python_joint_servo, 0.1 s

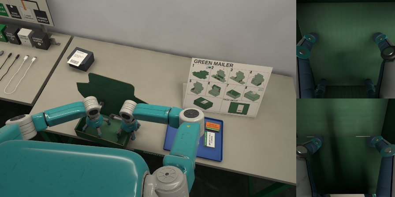R joints 63 33 -86 91 -111 71 -47, 412 -121 885, 0 0 -100, 52 -86 0, 81, tips 0 -58 123, 56 0 123, 0 36 123, -38 0 123. L joints 48 13 -60 75 -133 88 3, 427 51 864, 0 0 -100, 52 -86 0, 121, tips 0 68 123, 67 0 123, 0 -67 123, -67 0 124. Torso joints 590. Base. Camera -133 -191 1983, 57 -1 -82, 7 -100 6
right.servo_j([1.106, 0.572, -1.499, 1.594, -1.942, 1.233, -0.812])
right.gripper.move(0.081)
right.move_thumb(0.000, -0.058, 0.123)
right.move_index(0.056, 0.000, 0.123)
right.move_middle(0.000, 0.036, 0.123)
right.move_ring(-0.038, 0.000, 0.123)
left.servo_j([0.832, 0.227, -1.051, 1.302, -2.313, 1.527, 0.050])
left.gripper.move(0.121)
left.move_thumb(0.000, 0.068, 0.123)
left.move_index(0.067, 0.000, 0.123)
left.move_middle(0.000, -0.067, 0.123)
left.move_ring(-0.067, 0.000, 0.124)
torso.move(0.590)
base.move(0.000, 0.000, 0.000)

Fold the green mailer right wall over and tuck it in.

right.servo_j([1.106, 0.569, -1.498, 1.586, -1.937, 1.234, -0.816])
right.gripper.move(0.077)
right.move_index(0.054, 0.000, 0.123)
right.move_middle(0.000, 0.031, 0.123)
right.move_ring(-0.033, 0.000, 0.123)
left.servo_j([0.825, 0.225, -1.059, 1.291, -2.322, 1.515, 0.048])
left.gripper.move(0.120)
left.move_thumb(0.000, 0.067, 0.123)
left.move_index(0.067, 0.000, 0.124)
left.move_middle(0.000, -0.065, 0.124)
left.move_ring(-0.064, 0.000, 0.124)
